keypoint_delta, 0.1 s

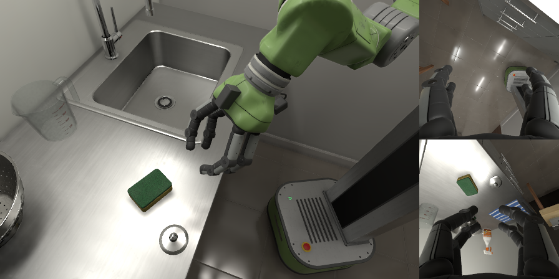R 18 358 227, -45 86 -26, 47 -2 -88, 36, tips 18 -27 146, 18 25 146, -18 25 146, -18 -25 146. L 166 371 -184, 0 100 0, -13 0 99, 126, tips 18 74 147, 18 -74 147, -18 -74 147, -18 74 147. Camera 1520, 5 81 59, 100 -6 0

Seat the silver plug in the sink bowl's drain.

R470498465484489490493489485t500500500i500501500m500501500r500499500 L500500500
